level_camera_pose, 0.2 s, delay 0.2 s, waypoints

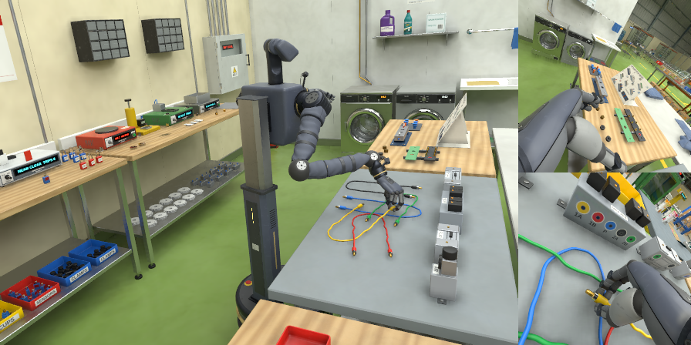R 504 746 1579, -5 100 -4, 69 0 -72, 10, tips 15 34 124, 23 59 125, 6 59 125, -10 40 60, -21 39 54. L 364 393 2273, 84 45 -31, -36 2 -93, 96, tips 15 12 123, 21 -106 124, 4 -106 125, -13 -107 122, -28 -104 102. Base. Camera 778, -3 33 94, 100 8 0
R626687645495600496569500428010t500500500i500500500m500500500r500500500l500500500 L591598818584545469464502407096t500500500i500500500m500500500r500500500l500500500 B500500500

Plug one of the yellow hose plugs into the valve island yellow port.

R637667641501600494556494417000t504527488i498488495m500488494r500501498l500500498
